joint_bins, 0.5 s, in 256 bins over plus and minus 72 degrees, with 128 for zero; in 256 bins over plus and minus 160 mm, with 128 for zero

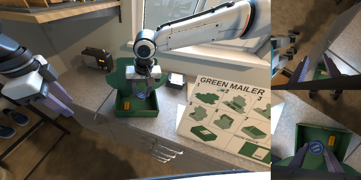R joints 116 19 -114 102 104 -71 80, 458 -63 140, 14 -2 -99, 7 100 -1, 54. L joints 111 60 -89 125 108 -94 -3, 358 219 215, 5 -7 -100, 94 34 3, 50. Torso joints 404. Base. Head -5 47. Camera 149 -7 503, 68 -6 -73, -8 -100 0

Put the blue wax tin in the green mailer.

109 117 115 120 110 145 137 88 128 128 128 128 128 128 128 100 128 128 128 128 128 128
